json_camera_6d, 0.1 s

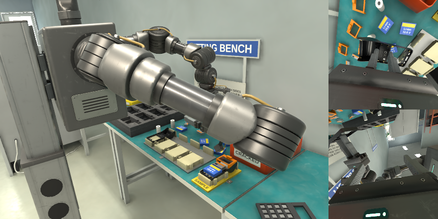R 139 22 909, -48 -26 84, -87 23 -43, 110. L 219 36 1085, 20 88 43, -61 45 -65, 26. Base. Camera 553, -8 -94 -34
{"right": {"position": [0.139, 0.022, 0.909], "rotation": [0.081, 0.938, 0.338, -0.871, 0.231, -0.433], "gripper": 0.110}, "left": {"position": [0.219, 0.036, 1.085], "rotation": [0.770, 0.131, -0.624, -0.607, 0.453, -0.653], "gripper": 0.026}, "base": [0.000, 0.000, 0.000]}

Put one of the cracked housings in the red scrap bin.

{"right": {"position": [0.138, 0.021, 0.910], "rotation": [0.081, 0.938, 0.338, -0.871, 0.231, -0.433], "gripper": 0.110}, "left": {"position": [0.224, 0.037, 1.090], "rotation": [0.782, 0.143, -0.606, -0.595, 0.461, -0.658], "gripper": 0.017}, "base": [0.000, 0.000, 0.000]}
